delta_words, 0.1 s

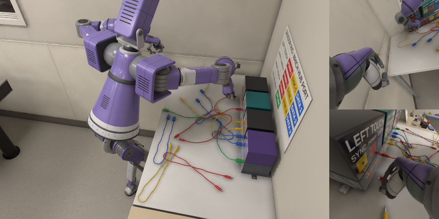R 395 1017 1154, 39 92 5, -19 14 -97, 0, tips 19 36 106, 19 56 108, 7 46 62, -10 44 55. L -71 853 1426, 19 98 2, -97 19 -17, 7, tips 17 -31 106, 18 -63 108, 6 -43 74, -10 -40 66. Base. Camera 1041, -2 69 72, 100 3 0

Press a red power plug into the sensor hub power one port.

R right 7 down 1 near 2 ccw 1 tipleft 2t500511494i502490494m500500500r500500500 L right 0t500500500i500500500m500500500r500500500 B500500500
